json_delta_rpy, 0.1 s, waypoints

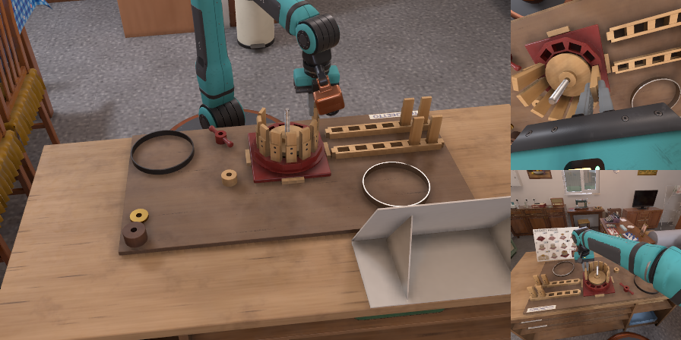R 487 297 163, 0 0 -100, -9 100 0, 11. Camera 1721 183 1049, -75 -3 -66, 0 100 -4

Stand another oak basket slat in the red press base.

{"arm": {"position": {"x": 1.6, "y": 0.2, "z": -8.2}, "grip": 0.00}}
